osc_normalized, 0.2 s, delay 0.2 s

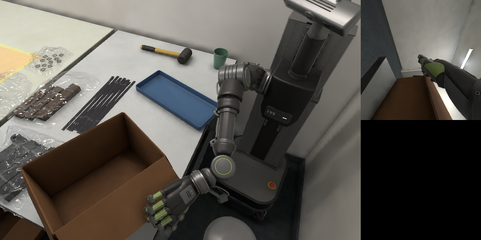R 726 -179 143, 35 -69 -63, 90 8 42, 0, tips 61 87 74, 26 81 95, 5 85 100, -15 79 95, -35 70 82. Camera 905 -10 797, -57 -33 -75, -52 85 2

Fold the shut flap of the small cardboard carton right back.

[-0.026, -0.079, -0.119, -0.037, 0.044, -0.002, 1.00, 0.000, 0.000, 0.000, 0.000, 0.000, 0.000, 0.000, 0.000, 0.000, 0.000, 0.000, 0.000, 0.000, 0.000, 0.000]
